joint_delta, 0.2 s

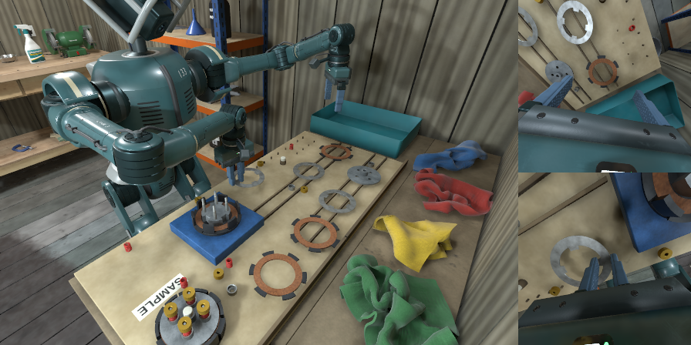R joints 88 2 -96 107 -93 85 -63, 302 72 61, -1 0 -100, -21 -98 0, 22. L joints 92 78 -70 97 93 -111 64, 402 458 223, 1 0 -100, -71 70 -1, 110. Torso joints 354. Base. Camera 822 -421 567, -54 63 -56, 76 65 -1

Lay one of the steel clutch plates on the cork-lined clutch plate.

R546558551535562544459478 B500500500
